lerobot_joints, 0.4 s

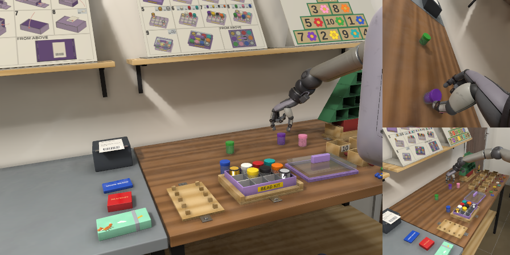R joints 96 51 52 52 -36 -39 -48, 619 -363 63, -1 0 -100, 91 42 0, 24, tips 12 14 105, 13 65 106, 5 37 62, -9 34 55. Torso joints 765. Base. Camera -98 452 367, 83 -50 -26, -53 -84 -7
{"j1.pos": 96.2, "j2.pos": 50.9, "j3.pos": 52.5, "j4.pos": 51.6, "j5.pos": -36.1, "j6.pos": -38.6, "j7.pos": -48.4, "grip.pos": 30, "thumb_x.pos": 12.4, "thumb_y.pos": 14.0, "thumb_z.pos": 104.7, "index_x.pos": 12.6, "index_y.pos": 64.8, "index_z.pos": 105.9, "middle_x.pos": 4.9, "middle_y.pos": 36.8, "middle_z.pos": 62.2, "ring_x.pos": -8.9, "ring_y.pos": 33.9, "ring_z.pos": 54.9, "t1.pos": 764.7, "forward.pos": 0.0, "left.pos": 0.0, "turn_left.pos": 0.0}

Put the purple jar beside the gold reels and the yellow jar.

{"j1.pos": 95.3, "j2.pos": 51.1, "j3.pos": 52.7, "j4.pos": 51.8, "j5.pos": -35.9, "j6.pos": -37.3, "j7.pos": -49.0, "grip.pos": 30, "thumb_x.pos": 12.5, "thumb_y.pos": 13.9, "thumb_z.pos": 104.7, "index_x.pos": 12.5, "index_y.pos": 64.8, "index_z.pos": 105.9, "middle_x.pos": 4.8, "middle_y.pos": 37.1, "middle_z.pos": 61.5, "ring_x.pos": -8.9, "ring_y.pos": 33.9, "ring_z.pos": 55.0, "t1.pos": 764.7, "forward.pos": 0.0, "left.pos": 0.0, "turn_left.pos": 0.0}
